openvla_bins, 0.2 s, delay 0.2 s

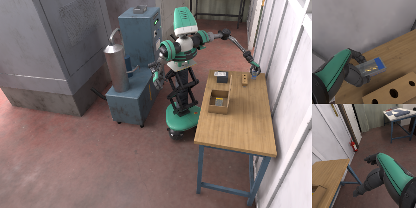R 73 -173 1864, 75 66 6, -45 58 -68, 96, tips 15 -12 123, 21 106 124, 4 106 125, -13 107 122, -28 104 102. L 1021 -309 2196, -4 95 32, -93 -16 34, 39, tips 14 -19 124, 23 -73 125, 7 -73 125, -10 -41 57, -22 -41 51. Base. Camera 1302, -9 -77 -63

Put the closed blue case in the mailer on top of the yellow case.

128 128 128 128 128 128 255 128 128 128 128 128 128 128 128 128 128 128 128 128 128 128 92 131 114 128 128 128 64 129 128 128 128 128 128 128 128 128 128 128 128 128 128 128 128 128 128
